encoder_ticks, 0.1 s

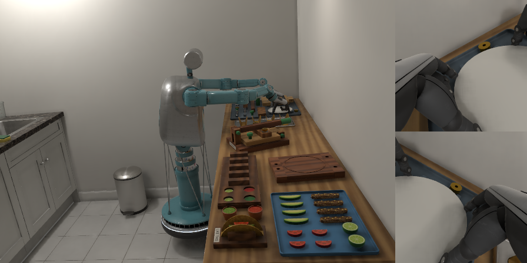R joints 95 -1 -91 48 -124 55 -103, 712 32 23, 6 30 -95, 98 -21 0, 71, tips 15 -15 122, 15 100 125, 6 43 75. L joints 89 21 -72 41 86 -50 7, 740 169 23, -5 -31 -95, -98 20 -1, 72, tips 14 14 122, 15 -103 124, 6 -44 75. Torso joints 227. Base. Camera -6 -2314 734, 5 95 -31, 99 -9 -11
3128,2041,1016,2595,635,2679,881,71,15,-15,122,15,100,125,6,43,75,3063,2291,1223,2517,3029,1475,2133,72,14,14,122,15,-103,124,6,-44,75,227,0,0,2048

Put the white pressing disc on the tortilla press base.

3127,2040,1017,2594,638,2678,879,56,17,-7,125,16,91,127,6,43,75,3063,2290,1223,2519,3028,1477,2137,56,19,8,123,16,-92,127,6,-44,75,227,0,0,2048
